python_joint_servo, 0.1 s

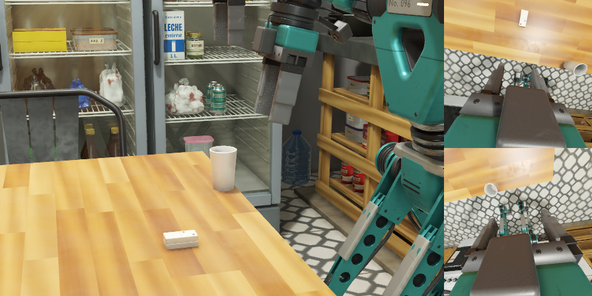R joints 112 32 -91 99 -70 97 -112, 423 -106 1023, 0 0 -100, 0 -100 0, 94. L joints 104 57 -95 113 89 -86 56, 453 239 945, 22 0 -98, 0 -100 0, 56. Torso joints 119. Camera 760 1101 1129, -25 -93 -25, -97 26 0
right.servo_j([1.958, 0.557, -1.594, 1.732, -1.215, 1.695, -1.947])
right.gripper.move(0.094)
left.servo_j([1.819, 0.997, -1.664, 1.972, 1.557, -1.505, 0.977])
left.gripper.move(0.056)
torso.move(0.119)

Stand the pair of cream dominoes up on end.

right.servo_j([1.958, 0.558, -1.594, 1.731, -1.214, 1.696, -1.948])
left.servo_j([1.738, 0.984, -1.736, 1.950, 1.295, -1.280, 1.022])
left.gripper.move(0.051)
